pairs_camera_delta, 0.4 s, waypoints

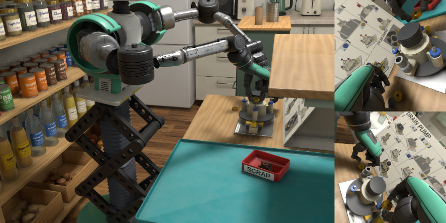R 304 -49 1185, 4 92 38, 96 -13 23, 11, tips 15 28 124, 15 63 125, 7 44 65, -10 41 58, -21 41 52. L 394 -38 1360, 5 92 39, -55 -29 78, 16, tips 17 -26 106, 17 -68 108, 7 -44 74, -10 -40 66, -21 -39 59. Base. Camera 558, -5 -92 -39

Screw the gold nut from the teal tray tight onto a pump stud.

R: position x=+2 y=+9 z=+5 rotation rx=+0.2 ry=+0.2 rz=-0.4 grip=-11 thumb thumb_x=+0 thumb_y=+6 thumb_z=-1 index index_x=+1 index_y=-6 index_z=-1 middle middle_x=+0 middle_y=+0 middle_z=-1 ring ring_x=+0 ring_y=+1 ring_z=-1 little little_x=+0 little_y=+1 little_z=-1 | L: position x=-1 y=+0 z=-1 grip=+1 thumb thumb_x=+0 thumb_y=+0 thumb_z=+0 index index_x=+0 index_y=+0 index_z=+0 middle middle_x=+0 middle_y=+0 middle_z=+0 ring ring_x=+0 ring_y=+0 ring_z=+0 little little_x=+0 little_y=+0 little_z=+0 | base forward=+0 left=+0 turn_left=+0.0
